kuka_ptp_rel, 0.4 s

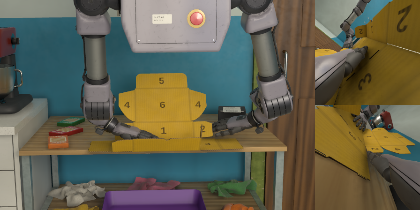R joints 9 17 78 69 -60 -94, 530 -263 800, 42 13 -90, 32 91 28, 29, tips 55 104 74, 30 143 97, 5 153 102, -20 145 97, -44 122 85. L joints 13 1 74 54 -89 -98, 446 114 782, 7 -28 -96, 10 96 -27, 30, tips 55 -104 74, 30 -143 97, 5 -153 102, -20 -144 98, -44 -122 85. Torso joints 537. Base. Camera -1346 89 1309, 98 -3 -18, -3 -100 -1

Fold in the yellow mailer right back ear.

R: PTP_REL {A1 -10.98, A2 -1.20, A3 15.91, A4 -4.73, A5 0.79, A6 7.16}
R: GRIP(29.2)
L: PTP_REL {A1 0.24, A2 0.02, A3 -0.23, A4 0.01, A5 0.03, A6 -0.04}
L: GRIP(14.6)
L: SET_index({index_x 0.0, index_y 0.6, index_z -1.0})
